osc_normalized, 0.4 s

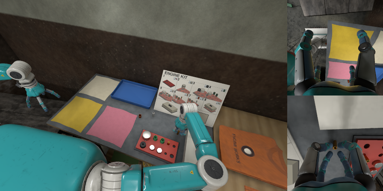R 418 -529 49, 0 0 -100, -58 81 0, 22, tips 0 -18 123, 18 0 123, 0 18 123, -18 0 123. L 343 268 203, 0 0 -100, 71 70 0, 126, tips 0 73 123, 73 0 123, 0 -73 123, -73 0 123. Base. Camera -24 -373 782, 68 12 -72, 20 -98 3

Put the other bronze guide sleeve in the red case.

[0.002, -0.003, -0.073, 0.000, 0.000, 0.000, 0.62, 0.000, 0.000, 0.000, 0.000, 0.000, 0.000, 0.000, 0.000, 0.000, 0.000, 0.000, 0.000, 0.000, 0.000, 0.000, 0.000, 0.000, 0.000, -1.00, 0.000, 0.000, 0.000, 0.000, 0.000, 0.000, 0.000, 0.000, 0.000, 0.000, 0.000, 0.000, 0.000, 0.000, 0.000]
